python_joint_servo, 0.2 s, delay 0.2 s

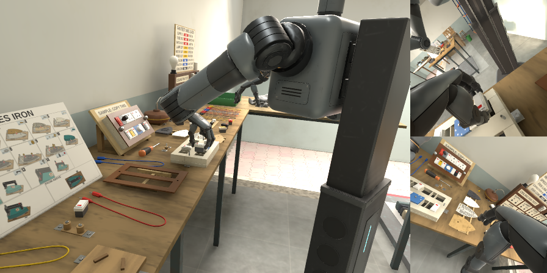R joints 8 40 0 121 45 -84 5, 540 -302 231, -2 0 -100, 94 34 -2, 96, tips 17 -13 122, 29 106 123, 6 107 125, -18 107 121. L joints 45 28 -48 83 88 -98 -94, 483 54 87, -1 1 -100, 84 55 0, 40, tips 17 -17 124, 26 -73 124, 6 -73 124, -14 -42 57. Torso joints 760. Base. Camera -320 778 463, 70 -65 -30, -67 -74 6
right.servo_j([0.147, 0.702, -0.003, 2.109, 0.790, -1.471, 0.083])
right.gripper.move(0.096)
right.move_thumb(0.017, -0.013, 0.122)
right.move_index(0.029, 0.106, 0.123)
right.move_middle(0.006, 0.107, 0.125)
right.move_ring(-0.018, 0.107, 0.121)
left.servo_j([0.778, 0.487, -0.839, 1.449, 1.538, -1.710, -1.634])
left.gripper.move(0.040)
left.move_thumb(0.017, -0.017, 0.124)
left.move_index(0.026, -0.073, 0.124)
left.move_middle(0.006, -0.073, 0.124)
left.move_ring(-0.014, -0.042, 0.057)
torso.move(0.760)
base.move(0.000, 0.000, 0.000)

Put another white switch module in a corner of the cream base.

right.servo_j([0.147, 0.702, -0.003, 2.108, 0.791, -1.471, 0.083])
right.move_index(0.029, 0.106, 0.124)
right.move_middle(0.006, 0.106, 0.125)
left.servo_j([0.777, 0.479, -0.841, 1.429, 1.536, -1.704, -1.649])
left.gripper.move(0.025)
left.move_thumb(0.018, -0.035, 0.120)
left.move_index(0.025, -0.063, 0.123)
left.move_middle(0.006, -0.064, 0.122)
left.move_ring(-0.013, -0.042, 0.057)
